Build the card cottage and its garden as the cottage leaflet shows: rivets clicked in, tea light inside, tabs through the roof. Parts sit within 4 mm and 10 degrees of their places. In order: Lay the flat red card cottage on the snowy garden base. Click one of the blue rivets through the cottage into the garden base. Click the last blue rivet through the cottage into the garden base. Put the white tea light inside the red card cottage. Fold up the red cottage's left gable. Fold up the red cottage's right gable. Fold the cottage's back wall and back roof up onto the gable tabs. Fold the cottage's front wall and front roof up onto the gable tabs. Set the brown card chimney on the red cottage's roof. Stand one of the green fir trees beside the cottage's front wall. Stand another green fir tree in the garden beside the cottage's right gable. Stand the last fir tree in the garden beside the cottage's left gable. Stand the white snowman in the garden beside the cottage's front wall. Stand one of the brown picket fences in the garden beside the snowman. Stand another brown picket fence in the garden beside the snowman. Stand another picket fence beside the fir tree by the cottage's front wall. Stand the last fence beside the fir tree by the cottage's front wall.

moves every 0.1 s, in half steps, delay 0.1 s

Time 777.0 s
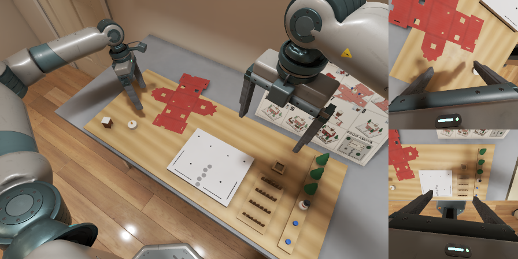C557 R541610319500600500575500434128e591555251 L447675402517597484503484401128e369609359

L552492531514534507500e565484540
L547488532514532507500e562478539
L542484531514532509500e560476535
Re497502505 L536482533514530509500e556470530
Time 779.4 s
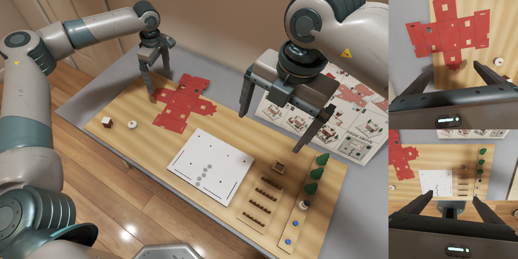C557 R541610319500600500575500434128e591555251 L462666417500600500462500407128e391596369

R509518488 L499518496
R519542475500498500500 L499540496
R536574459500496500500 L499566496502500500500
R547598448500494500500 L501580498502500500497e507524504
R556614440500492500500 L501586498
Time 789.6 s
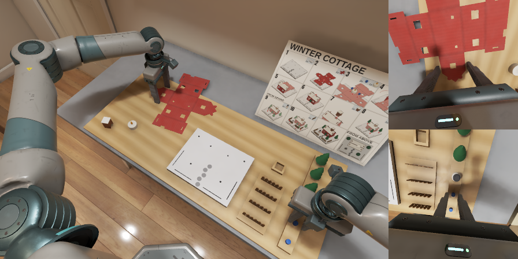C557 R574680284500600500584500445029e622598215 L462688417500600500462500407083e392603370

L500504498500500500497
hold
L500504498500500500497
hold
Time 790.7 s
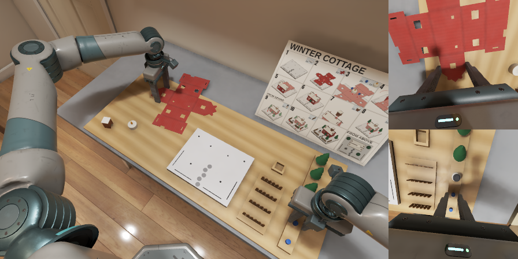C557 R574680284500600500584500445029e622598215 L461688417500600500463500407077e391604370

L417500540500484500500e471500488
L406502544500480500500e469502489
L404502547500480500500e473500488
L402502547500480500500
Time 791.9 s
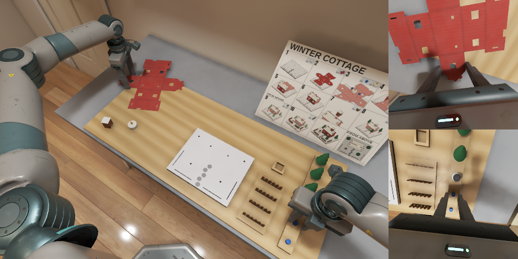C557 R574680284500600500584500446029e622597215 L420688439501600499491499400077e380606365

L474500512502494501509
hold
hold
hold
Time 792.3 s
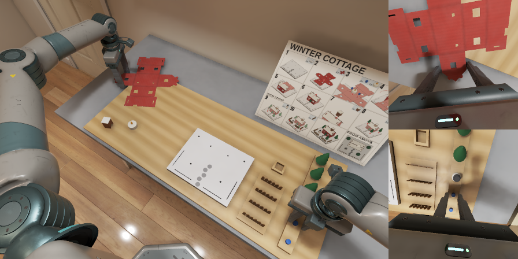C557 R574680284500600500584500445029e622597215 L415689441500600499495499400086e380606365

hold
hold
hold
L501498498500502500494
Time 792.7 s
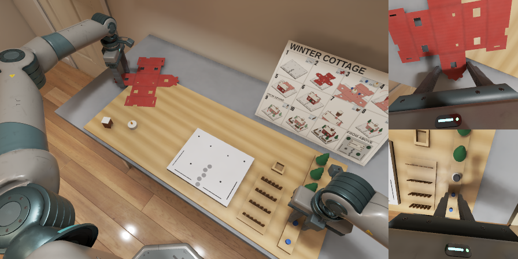C557 R574680284500600500584500445029e622597215 L416688441500600500495500400086e380606365

hold
L501496498500500500494
hold
L499496496500500500494
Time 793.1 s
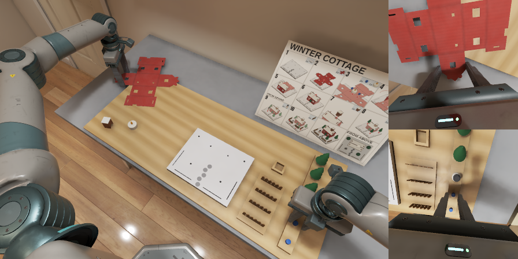C557 R574680284500600500584500445029e622597215 L416688441500600500495500400077e380606365

hold
L499486496e505490503
L500468498
L505456487500494500500
L513460468500486500500
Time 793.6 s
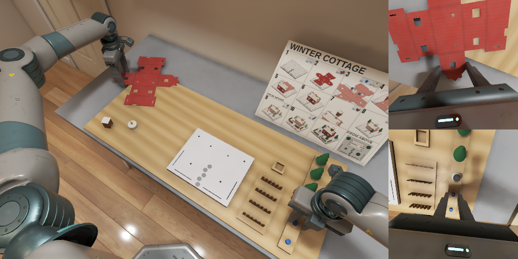C557 R574680284500600500584500446029e622597215 L416686441500600500494500400077e380604365

L529470438500472500500
L546480407500458500500
L561486383500448500500
L570488369500442498500
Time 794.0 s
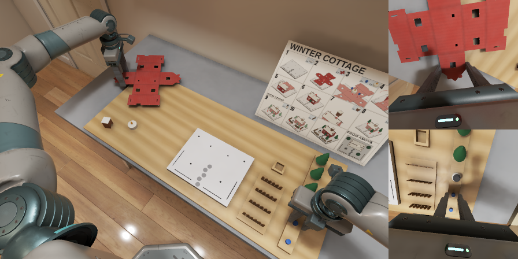C557 R574680284500600500584500445029e622597215 L420682432500600500510500401077e372603360

L578490365498440499500
L581492364498440499500
L586492367498440499500
L589494369498438499500
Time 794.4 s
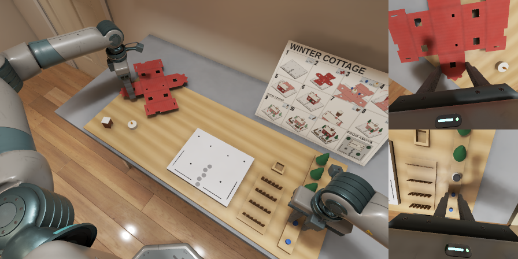C557 R574680284500600500584500445029e622597215 L432681411500600501541501409077e366604357

Re498502500 L593494372498438499500e517492512
L596494375498438499500
L601492378498438499500
L603490380498438499500
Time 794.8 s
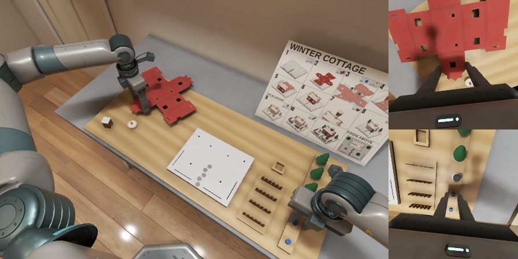C557 R574680284500600500584500445029e622597215 L446680392500600501569501427077e369603359

L608492383498440499500
L611492386498438499500
L614494389498438499500e600484551
Re500508502 L617492393498438499500e615482551
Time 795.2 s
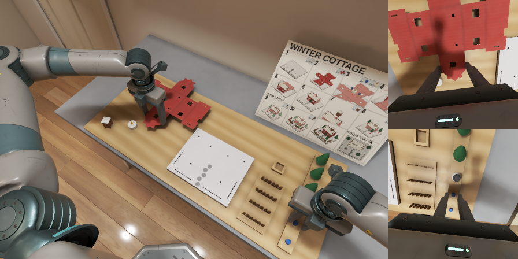C557 R574680284500600500584500445029e622597216 L463679374500600501589501454077e381601365

L618494397498436499500e629484550
L621494400498436499500e636484546
L624492406498436499500e645484540
L623492412500436498500
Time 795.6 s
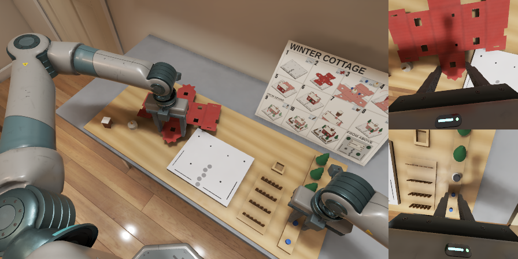C557 R574680284500600500584500445029e622598216 L482678359500600500599500487077e402598373

L622492416500434498500
L623492420500434498500
L622492424500434498500
L622492431500436498500
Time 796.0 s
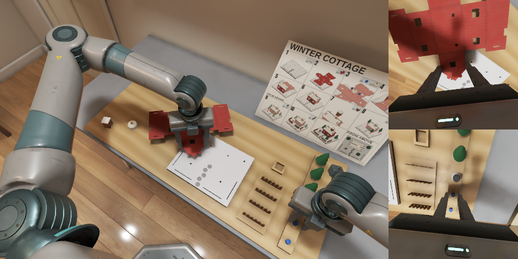C557 R574680284500600500584500445029e622598215 L501677346500600500597500523077e426596376

L619492436500436500500e642492494
L616492440500436498500e638492484
L597494451500444498500e617492481
L568496466500460498500
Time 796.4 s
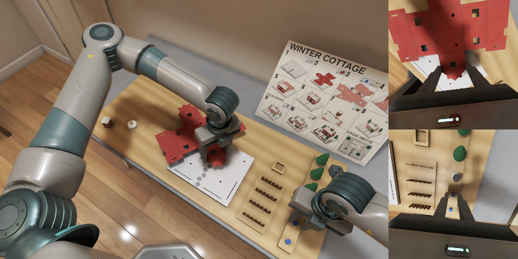C557 R574680284500600500584500446029e622598215 L520676336499600500584500555077e448595374

L542496478500474498500
L524496488500484498500
L518498490500488500500
L517498492500488500500
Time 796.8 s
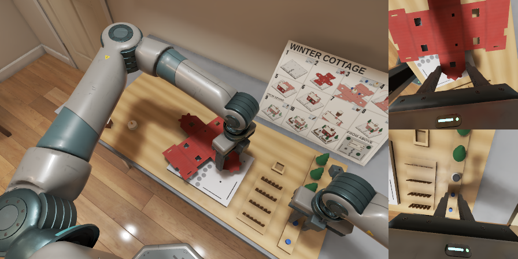C557 R574680284500600500584500445029e622598215 L527676332500600500574500567077e454594373

L517498492500488500500
L517498492500490500500
L520502471498496500500e541456482
L522506452495500503500e565386460
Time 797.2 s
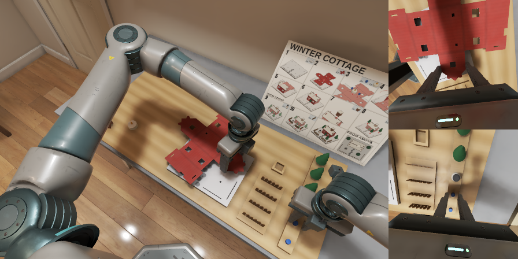C557 R574680284500600500584500445029e622598215 L530676331500600500570500571077e458593372

L521506456497498503500e582318430
L515498494500488500500e579278399
L521490522505474497500e568308396
L534488523505464495500e574354393
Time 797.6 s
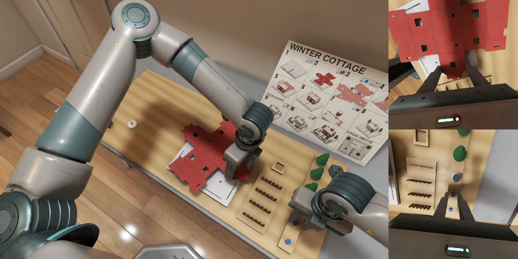C557 R574680284500600500584500445029e622598215 L533677325498600498569503573077e470563359

L538492512503466497500e570410412
L527496502503478497500
hold
L502498500
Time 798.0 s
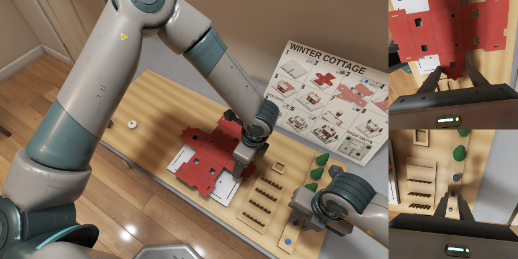C557 R574680284500600500584500446029e622598215 L539676327500600500556500583077e479551347

hold
hold
hold
hold
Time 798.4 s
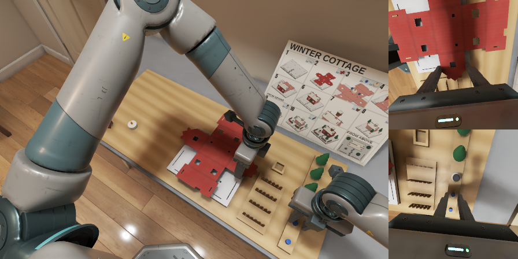C557 R574680284500600500584500445029e622598215 L539676327501600500555499584077e479551347

hold
hold
L496500501
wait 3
R498506500498500500500 L498508500500496500500e510508498
R496516501 L499520502499494502500e519510494
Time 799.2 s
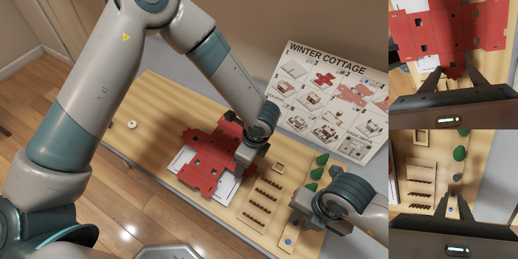C557 R574680284500600500584500445029e622598215 L539677328501600500555499584077e479551347

R496522501 L499530502e526512490
R498524500 L498536500e529514491
L500532498e525514492
R498508499 L498524499e519512495
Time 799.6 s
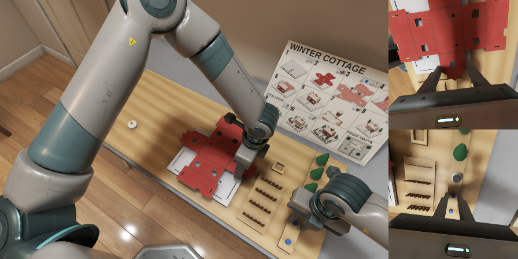C557 R574683284500600499584500445029e622600216 L539681328499600499553501585077e483553345

hold
L498506500
L498502500
hold
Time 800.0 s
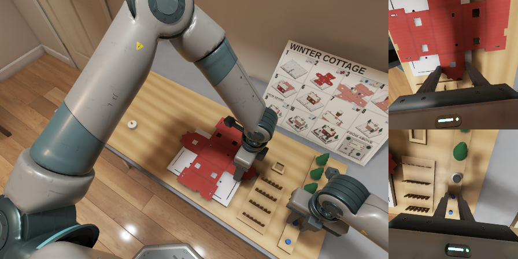C557 R574684284500600500584500445029e622600216 L539684328499600500553501585077e484553344

hold
R498498500500502500494
hold
R498498499500500500494
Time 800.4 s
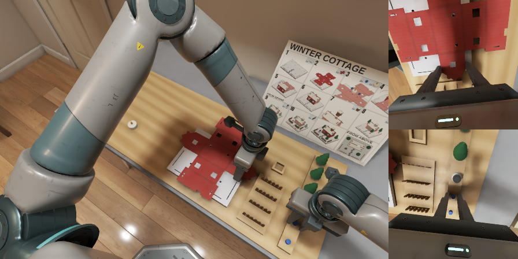C557 R574684284500600500584500445023e622600216 L539684328499600500553501585077e484553345

R498498499
R498498499500500500494
hold
R498498500500500500496
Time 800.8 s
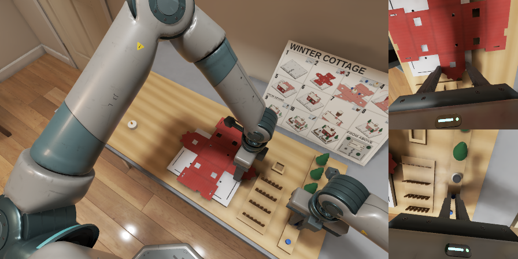C557 R574684284500600500584500445013e622600216 L539684328499600500553501585077e484553345

hold
R498498500500500498496 L498498499500500498513
hold
R498498499
hold
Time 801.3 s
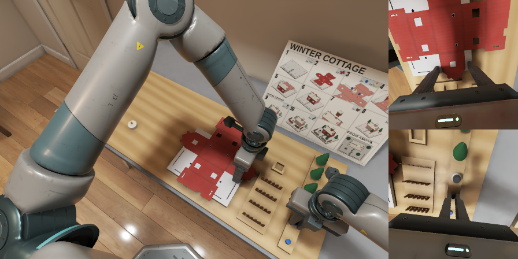C557 R574684284500600499584499445012e622600217 L539684328500600499553500585090e484553345

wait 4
R496496499
hold
hold
hold
R498476500500500500490 L490478502
R496450501 L479456507
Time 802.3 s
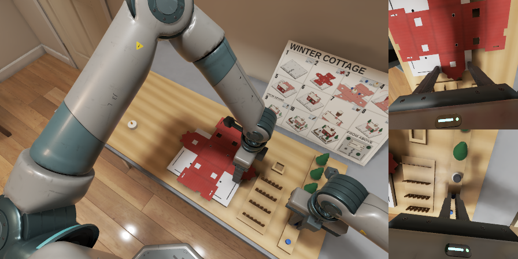C557 R574684284500600499584499445012e622600217 L539684328500600499553501585090e484553345

R486424511 L449442520
R471412525 L415442534
R446428551500500500500 L386458549
R423456577e462474601 L369476557
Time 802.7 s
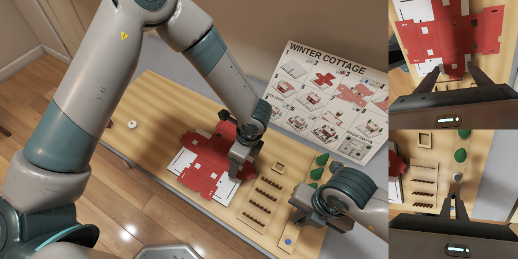C557 R572673286500600500583500445012e620593220 L531676331500600500553500585090e471546348

R407484595e449486625 L362492559500502502500e367500554
R399502604e437498636 L360500559e349524566
R395510606e430506633 L360502559e332546572
R395514606e424512631 L359504557e318560567
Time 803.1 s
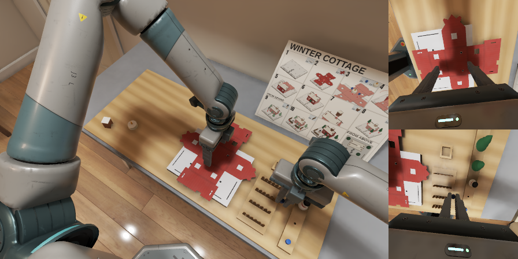C557 R558670301500600499584499445012e611592241 L510674341500600500554500584090e448547357

R395514606e418514624 L359504557e312572556
R395514606 L359504557502500500460e306582541
R395514604 L361504557e297598529
R395514604 L361504557e294620513
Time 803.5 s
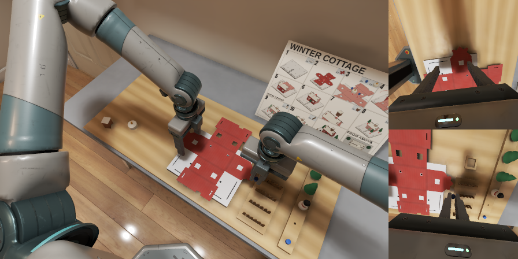C557 R542673318500600499583499445012e598593261 L488675351501600500554500584060e416559365

R397516604 L361504557500502502500e294636496
R397516606 L362504559e300644477
R399516604 L360504559e312648457
R402516601 L360502559e328646441
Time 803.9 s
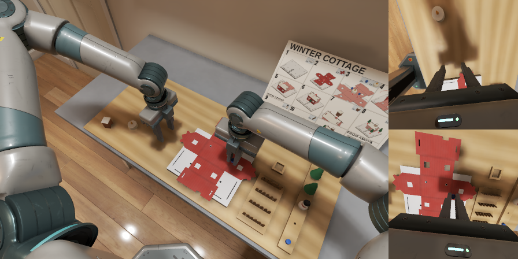C557 R526675335500600498583499445012e581596276 L467676361501600500555500584050e382581363

R417520583 L360502559e350632430
R437522564 L363502556e374612427
R463516537 L382502548
L406500536
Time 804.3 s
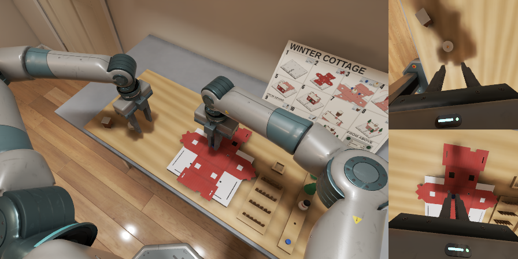C557 R513679349501600499583499445012e567600285 L445677370501600499555500584050e360601352

R497502505 L442498524
L470498511
L489498505502502501500
hold
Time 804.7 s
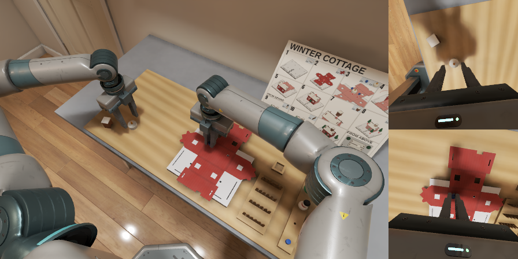C557 R512680350500600500583499445012e566600286 L435677374501600500555500584050e355605347

hold
hold
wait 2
L501496498
R503498495 L503496497
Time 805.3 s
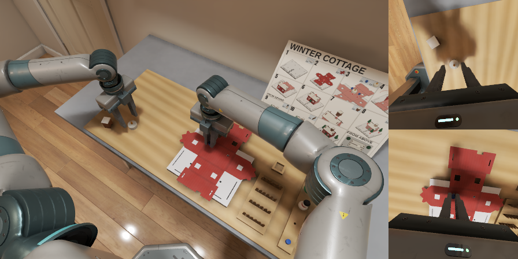C557 R512680350500600499584499445012e566600286 L435677375500600500555500583050e355605347

hold
L503496497
hold
hold
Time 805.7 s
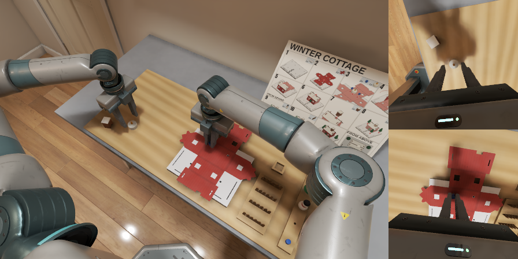C557 R512680350500600500584499445012e566600286 L436677375500600500555500583050e355604348

hold
R501500498
R501502498502498501500
R501506498
R501510498
R501512498
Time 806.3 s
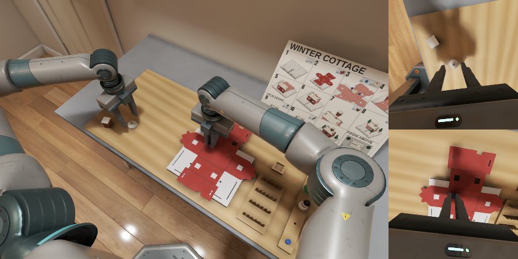C557 R512681350500600500584500446012e567601285 L436677375500600500555500583050e355604348

R501510498500500500500
R501506498
hold
hold
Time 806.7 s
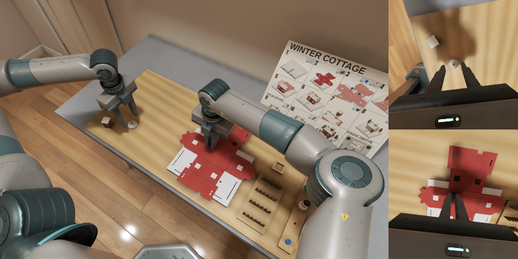C557 R512682350500600500584500446012e567602285 L436677375500600500555500583050e355604348

hold
R499506496
R499512496
R499516496
R499516496
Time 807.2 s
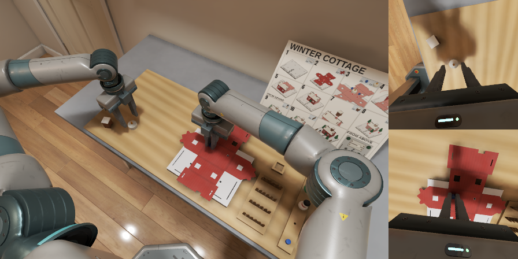C557 R512683350500600500584500446012e567603285 L436677375500600501555499583050e355604348

hold
hold
R501508496
R501500496
R501496496
